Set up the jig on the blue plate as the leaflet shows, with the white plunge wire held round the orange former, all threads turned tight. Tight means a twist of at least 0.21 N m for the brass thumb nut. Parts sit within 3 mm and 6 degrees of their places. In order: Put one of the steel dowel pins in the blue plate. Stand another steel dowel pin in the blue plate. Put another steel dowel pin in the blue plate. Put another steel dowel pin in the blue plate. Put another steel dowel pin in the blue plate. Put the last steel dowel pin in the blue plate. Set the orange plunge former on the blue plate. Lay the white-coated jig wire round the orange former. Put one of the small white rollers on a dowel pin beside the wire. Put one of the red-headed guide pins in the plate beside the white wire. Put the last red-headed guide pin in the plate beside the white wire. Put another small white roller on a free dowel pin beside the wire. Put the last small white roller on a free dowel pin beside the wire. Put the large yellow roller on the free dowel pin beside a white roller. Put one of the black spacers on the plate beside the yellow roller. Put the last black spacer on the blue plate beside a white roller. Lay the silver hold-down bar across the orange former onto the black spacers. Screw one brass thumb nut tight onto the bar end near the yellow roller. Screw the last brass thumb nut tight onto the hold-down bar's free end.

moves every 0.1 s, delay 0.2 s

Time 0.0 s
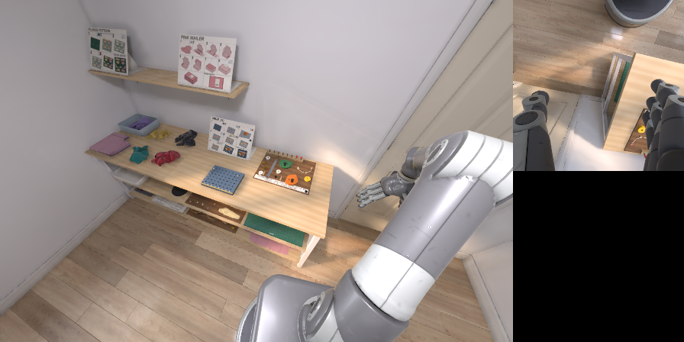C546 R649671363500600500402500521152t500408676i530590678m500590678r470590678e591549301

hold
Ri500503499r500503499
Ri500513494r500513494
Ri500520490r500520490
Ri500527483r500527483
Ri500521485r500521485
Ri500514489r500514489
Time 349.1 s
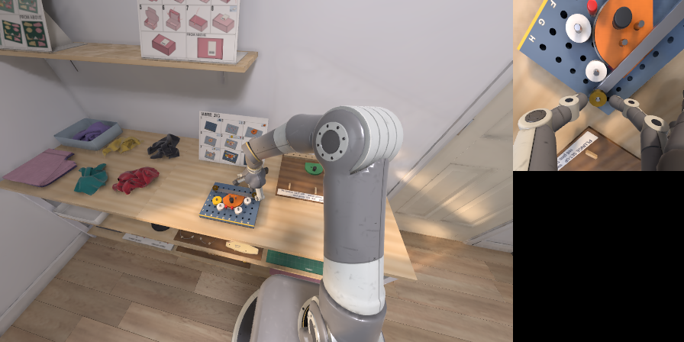C546 R499670377499600504456496589034t500470675i530624657m500527678r470624657e540540308

Rm500496500
Rt500504501m500496501
R500500500t500504501
Rt500500501m500500501
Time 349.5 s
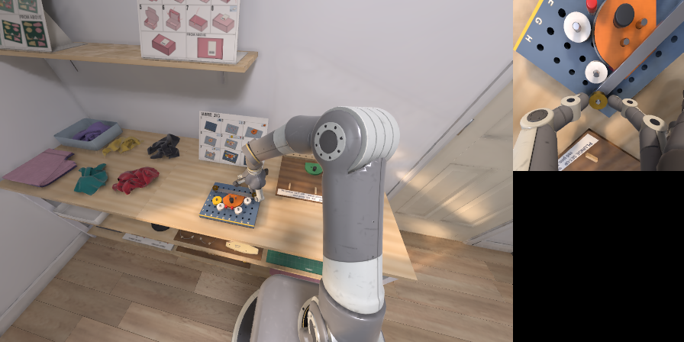C546 R499672377499600504456496590026t500474676i530624657m500523678r470624657e540541308

Rt500510496i500497503m500484494r500497503
Rt500521491i500494505m500468485r500493506
R500500500500503500500t500529486i500493506m500457476r500493506
R500499500500519500500i500492506m500459477r500492506
R500499500500536500500t500529486i500492506m500457476r500492506
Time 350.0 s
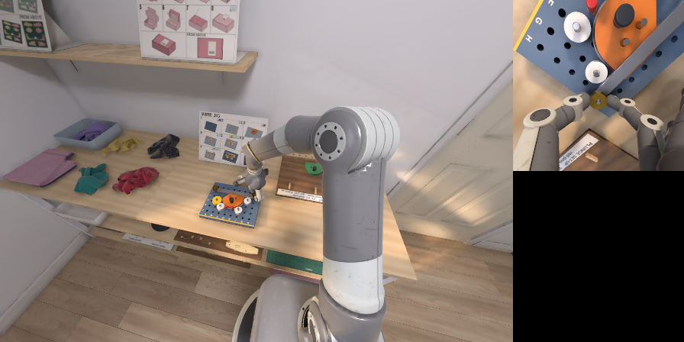C546 R499672376499600504457496590021t500477675i530620661m500521677r470619662e540541308

R500499500500543500500i500492506r500492506e490499496
R500499500500544500500i500492505r500492505
R500499500500545500500i500492505r500492505
R500499500500542500500i500492505r500492505
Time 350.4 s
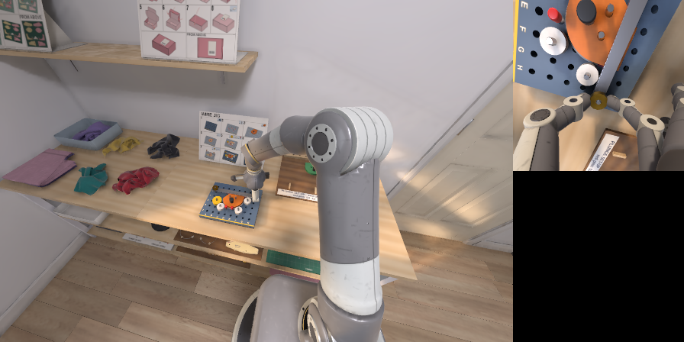C546 R499672376501600503516497599021t500477675i530610668m500521677r470610669e535540307

R500499500500526500500i500492505r500492505
Ri500492504
hold
hold
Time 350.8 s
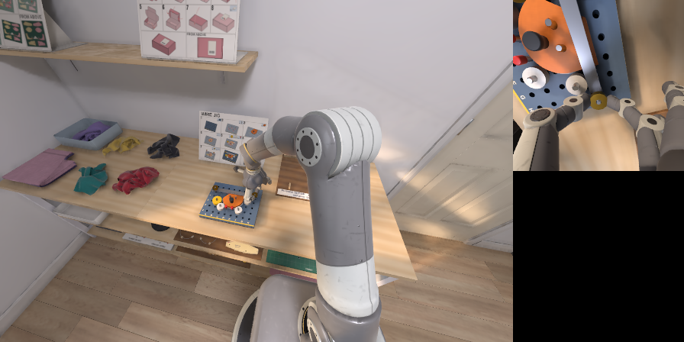C546 R499672376502600503553497584021t500477675i530601673m500521677r470601674e531540306

Rt500515495i500501500m500477491
Rt500499500i500503499m500499500r500501499
Rt500498500i500502499m500501500
Rt500498500m500502500
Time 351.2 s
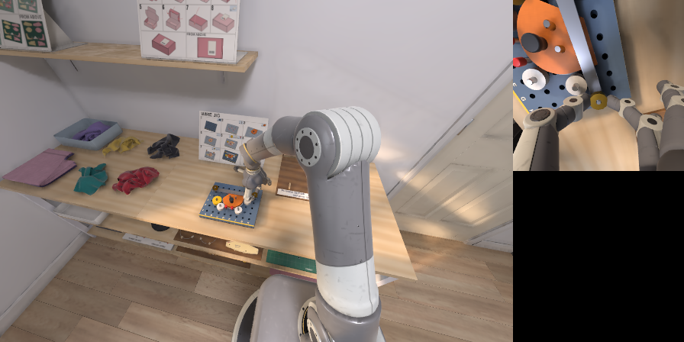C546 R499671376502600503553496585024t500475676i530599674m500522678r470599675e531540306

Rt500498500m500503500
hold
Rt500498499
Rt500499500i500505498r500505498
R500500500500492500500t500499500i500514491m500501500r500514492
R500500500500477500500i500516490r500515490
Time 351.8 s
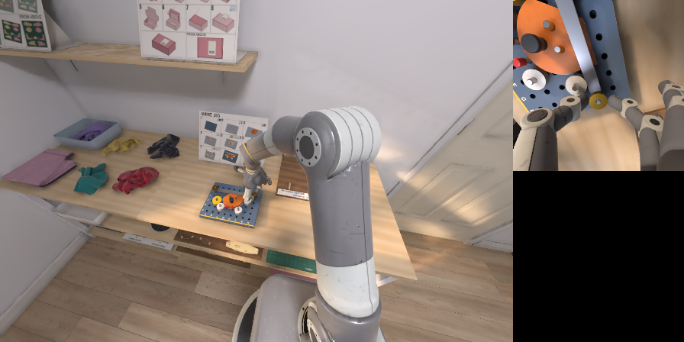C546 R499671377502600503552496585030t500472675i530603673m500526678r470604673e531540306

R501500500500467500500t500499500i500515489
R501500500500464500500i500512491r500505496
R500500500500464500500r500507495
R500500500500464500500i500505496
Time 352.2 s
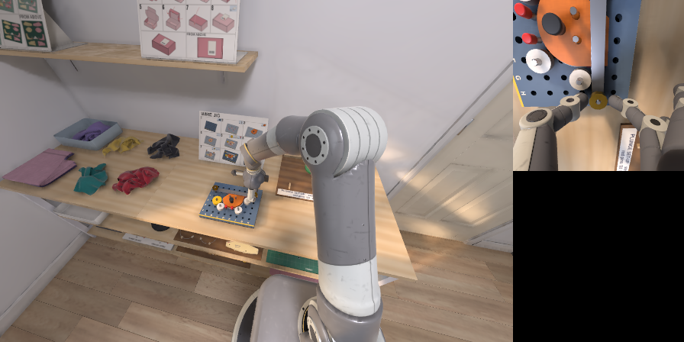C546 R499671377501600504512496599032t500472675i530620661m500526678r470612667e535540307

R501500500500473500500
R501500500500488500500r500507494
Rr500506494
hold
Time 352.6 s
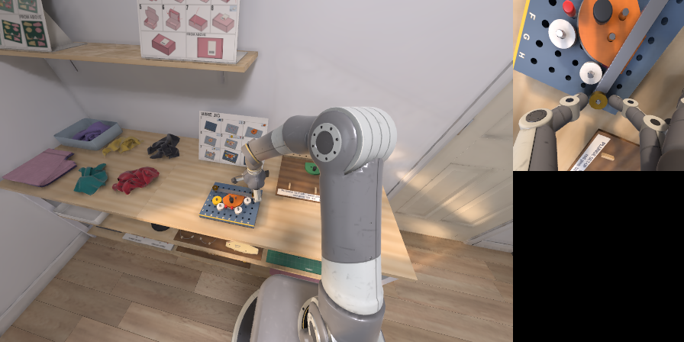C546 R499671377500600504473496596032t500471676i530624658m500526678r470620661e538540308

Rt500504500m500495500
hold
Rt500504500m500495500
Rt500504501m500498500
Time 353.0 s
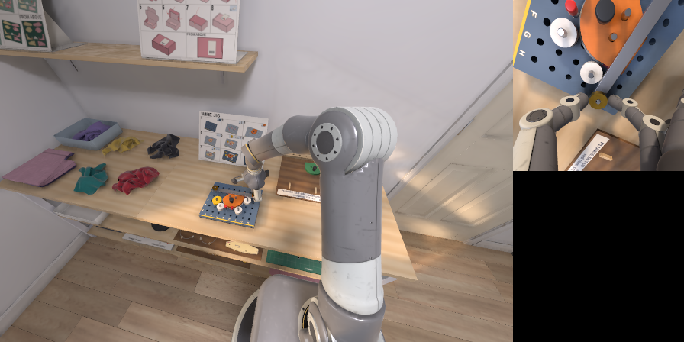C546 R499671377500600504474496596027t500473676i530624657m500523678r470619662e538540308

Rt500509497i500499501m500484494r500504497
Rt500520492i500495504m500468485r500501500
Rt500528486i500491507m500456475r500496503
Ri500492506m500458476r500491507
R500499500500506500500t500528487i500492506m500457476r500492506
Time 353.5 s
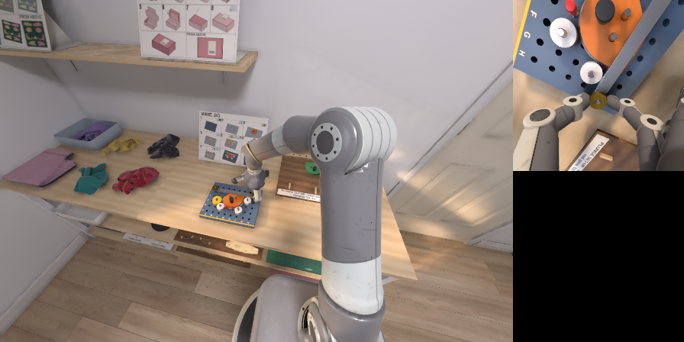C546 R499672377500600504474496596021t500476675i530619662m500521677r470619662e538540308

R500499500500517500500i500492505r500495503
R500499500500525500500i500492505r500498501
R500499500500528500500i500492505m500456476
R499499500500522500500i500492505r500503498
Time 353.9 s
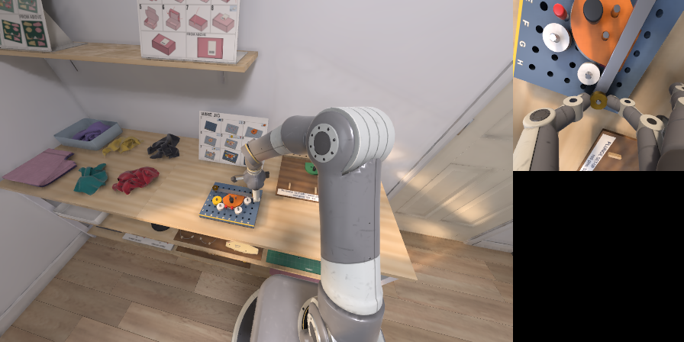C546 R499672376501600504500496600021t500477675i530608669m500521677r470604673e536540307

R500499500500511500500i500492505
Ri500492504
hold
hold
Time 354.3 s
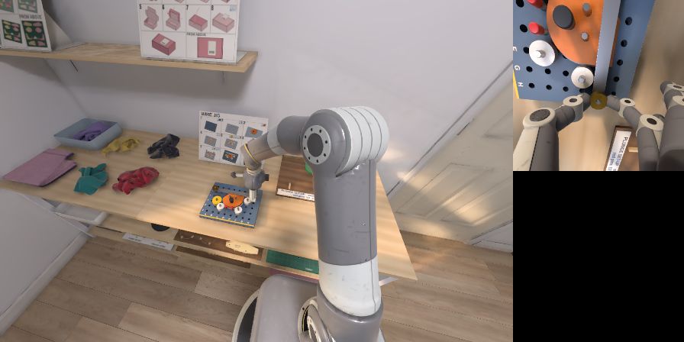C546 R499672376501600504514496599021t500477675i530600674m500521678r470604673e535540307

R500499500500513500500i500497501
R500499500500525500500
R500499500500529500500
R500499500500527500500
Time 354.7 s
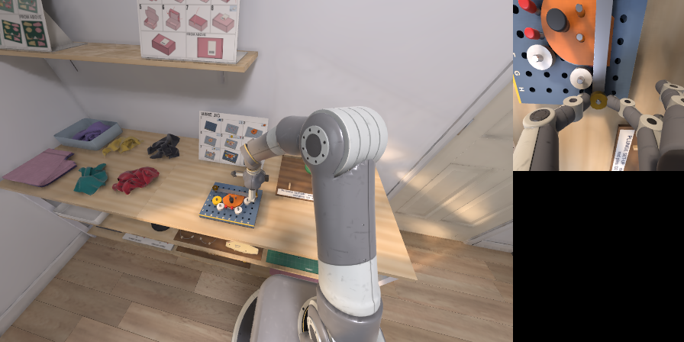C546 R499672376502600503530496595022t500477675i530595676m500521678r470604673e533540306

R500499500500517500500
hold
hold
Rt500522491m500467484r500503498
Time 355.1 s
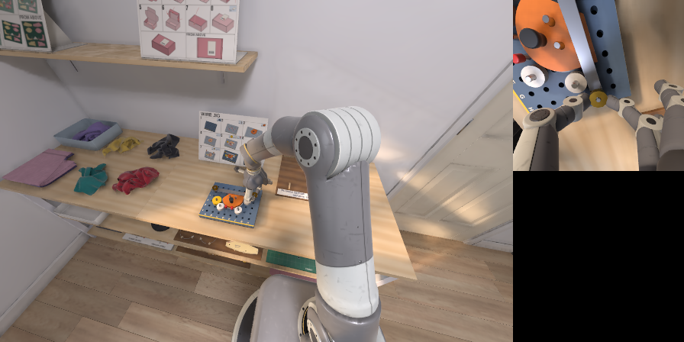C546 R499672376503600503553496585020t500477675i530594676m500520678r470604673e531540306

Rt500507498m500488496r500501499
Rt500499500m500501500r500501500
R497499502500500501500t500498500m500502500
Rt500498500m500502500r500502499
R498500501500500500500t500498499m500502499
Ri500502499m500502499r500501500
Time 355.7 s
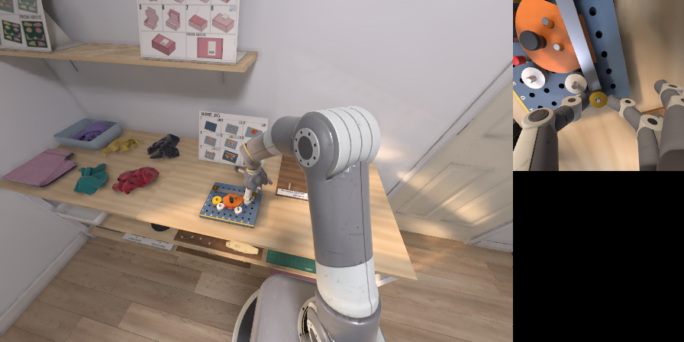C546 R499671376502600503554497584028t500473676i530594676m500524678r470604672e531540306

Rt500499499r500501499
R501500500500497500500t500501500m500501500
R501500500500481500500t500500501i500513494r500508494
R501500500500464500500i500517491m500501501r500511493
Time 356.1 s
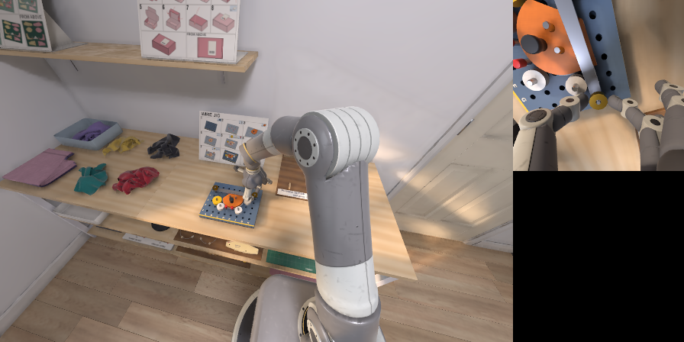C546 R499671377502600503554496584030t500472675i530596676m500526677r470603673e531540306

R501500500500456500500i500516490
R500500499500455500500t500499500i500512491r500514490e518501505
R499500499500456500500t500499500i500511492r500509493
R500500500500459500500i500509493r500505496
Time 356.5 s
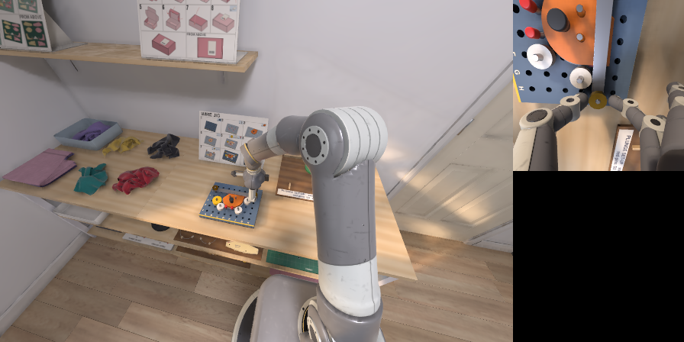C546 R499671377500600504493496600032t500472676i530614665m500527678r470613667e537540307

R500500500500475500500r500505496
R500499500500492500500i500502498
Ri500504496r500505496
Rt500504500i500504497m500495500r500506494
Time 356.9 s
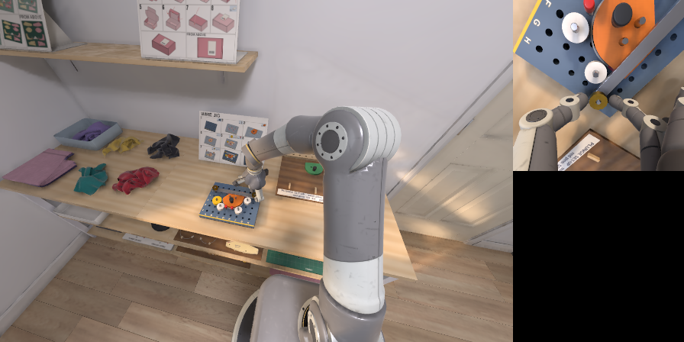C546 R499671376499600504455496589032t500471676i530621660m500527678r470617664e541541309

Rm500494500
Rt500505500m500494500r500504496
Rt500501500m500499499
Rt500510497i500498502m500483494r500503497
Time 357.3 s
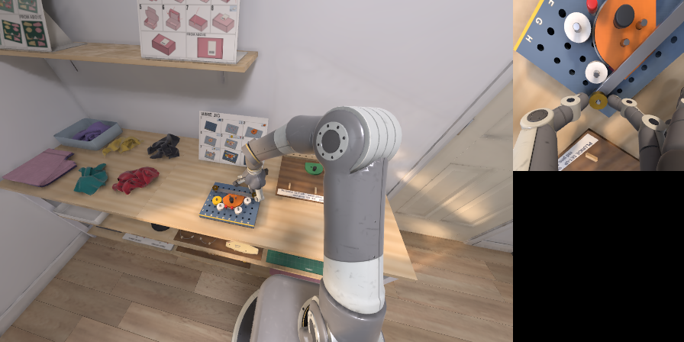C546 R499671376499600504456496590026t500474676i530624658m500523679r470620661e541541308

Rt500521491i500493506m500467484r500499500
R501500500500502500500t500529487m500456476r500496503
R501500500500511500500t500528487i500492506r500495504
R500500500500522500500t500528487i500492506r500496503
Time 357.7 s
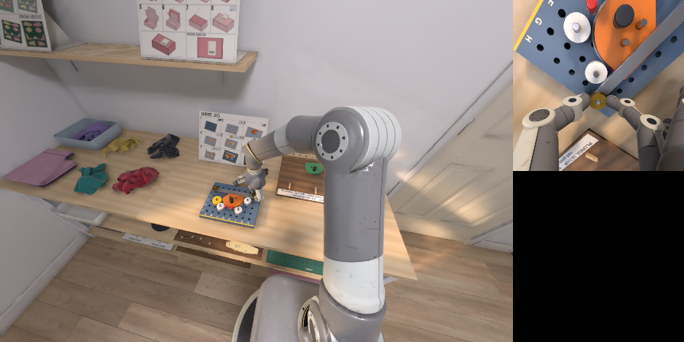C546 R499671376499600504457496590022t500476675i530619662m500521678r470615665e541541309

R500499500500527500500i500492506r500497502
R501499500500526500500i500492505
R504500501500517500500i500492505m500457476r500499500
R506500501i500492505
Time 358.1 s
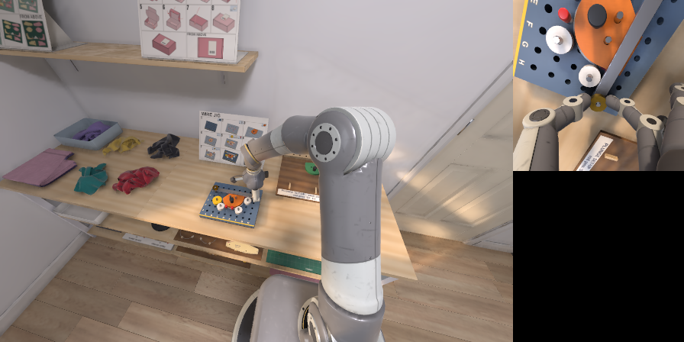C546 R498671376500600504490496599020t500477674i530610669m500520677r470607671e537540307

Rt500526488i500492505
hold
R507499500500503499500
R506500500500513499500
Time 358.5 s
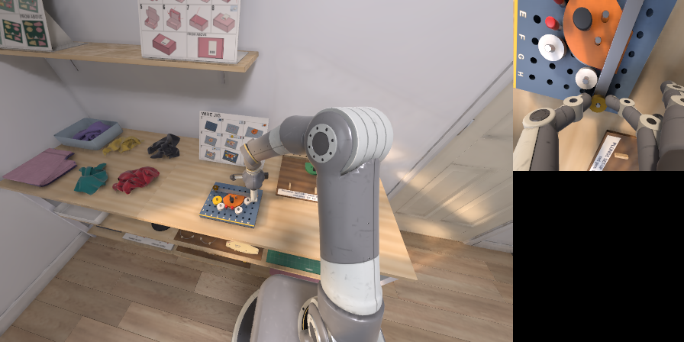C546 R498671377500600504495496600020t500477674i530600674m500520677r470602674e537540307

R506500500500523500500
R507499500500528500500
R506500500499527500500
R503500500499517499500
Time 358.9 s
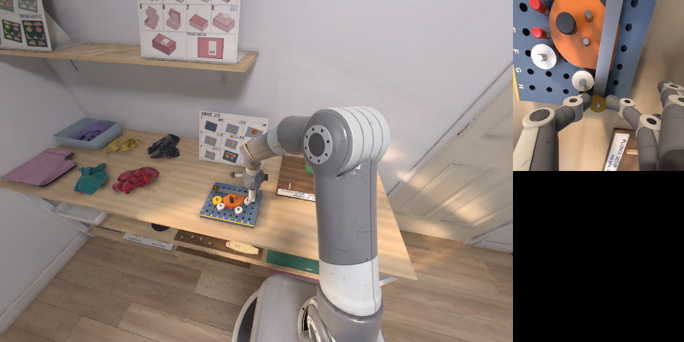C546 R498671377501600504527496596021t500477675i530599675m500521677r470602674e534540306

hold
hold
R503500499500501500500t500521492m500466484r500505497
Rt500507498m500488496r500502499
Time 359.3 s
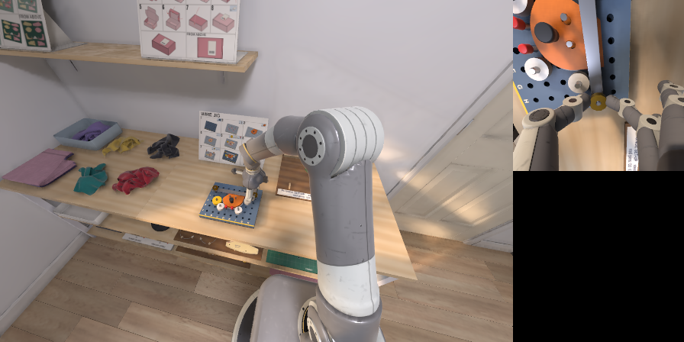C546 R498671377502600503536496593021t500476675i530599675m500521678r470602674e533540306

Rt500499500m500501500r500499500
Rt500498500m500502500r500499501
Rt500497500m500502500
Rt500497500m500502500
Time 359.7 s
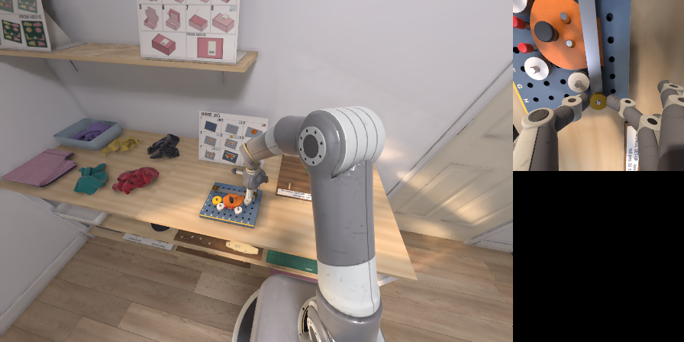C546 R499671377502600503536496593027t500474675i530599675m500524678r470602674e533540306

Rt500497500i500505497m500504500r500504498
R500500500t500499500
Ri500512492r500510493
Rt500499500i500514490r500507495
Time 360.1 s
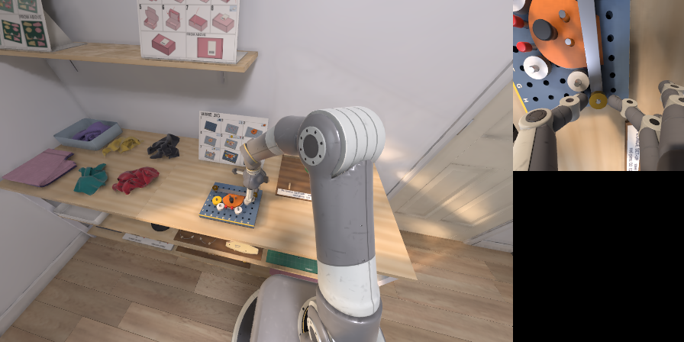C546 R499671377502600503537496593033t500471675i530603673m500527678r470605672e533540306

Ri500515489r500513490
Ri500512491r500510492
R500498500i500508494r500509493
R500489500i500505496
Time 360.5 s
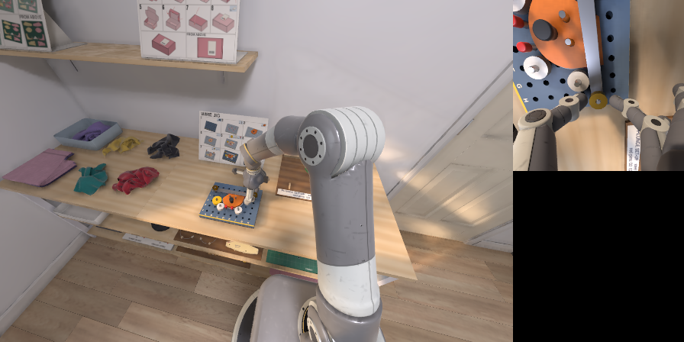C546 R499671377502600503537496593034t500470675i530619661m500528678r470612667e533540306

R500478500r500513489
R500471500i500502498
R500468500t500495501m500504500
R500464500t500492501m500508500r500505496
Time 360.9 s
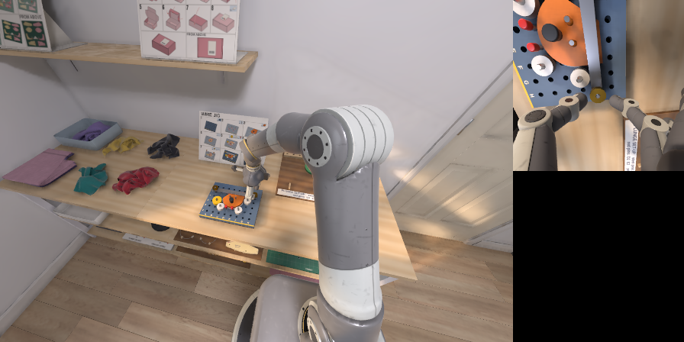C546 R499663377502600504537496593034t500470675i530624658m500528678r470620661e534537302

R501462499t500493500r500504496
R501466500r500502498
R500474501
R500487500t500499500
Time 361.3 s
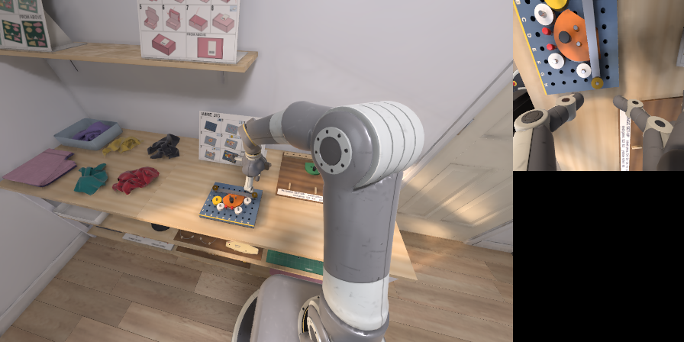C546 R499646376502600504537496593049t500463676i530625657m500535678r470625657e536533295

R500496500
hold
hold
hold
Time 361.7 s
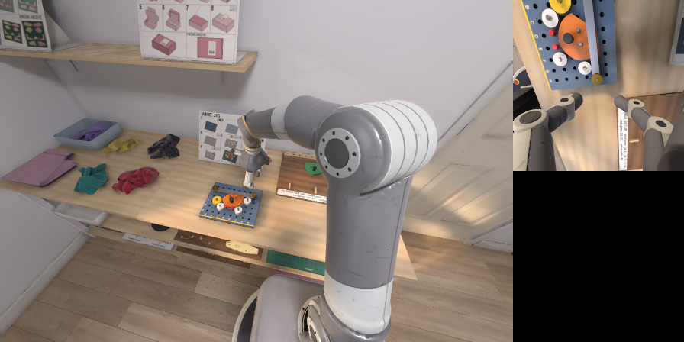C546 R499644377502600503537496593050t500463676i530625657m500536678r470625657e536532294

hold
hold
hold
hold
